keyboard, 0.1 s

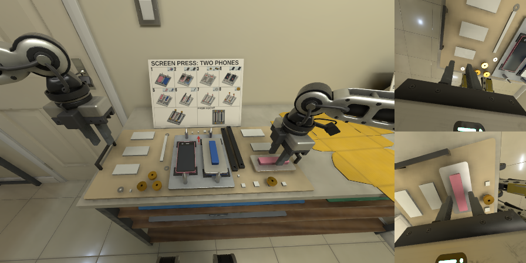R 264 352 273, 0 100 0, 4 0 -100, 38. L -264 261 258, 0 100 0, 100 0 4, 28. Base. Camera 1230, 0 66 75, 100 0 0

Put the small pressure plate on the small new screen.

R> f6
